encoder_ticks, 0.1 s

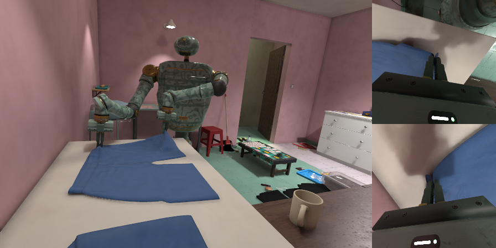R joints 38 16 10 77 59 -141 22, 513 -421 884, 2 -8 -100, -29 95 -8, 5. L joints 87 -7 -107 99 100 -85 151, 303 -116 911, 4 -9 -100, -29 95 -10, 6. Torso joints 368. Base. Camera 1439 -51 1227, -97 5 -22, 4 100 7
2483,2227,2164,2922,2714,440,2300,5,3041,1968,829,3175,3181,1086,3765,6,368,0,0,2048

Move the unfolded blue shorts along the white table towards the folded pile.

2496,2216,2159,2944,2702,406,2323,0,3074,2001,858,3217,3189,1090,3766,7,368,0,0,2048
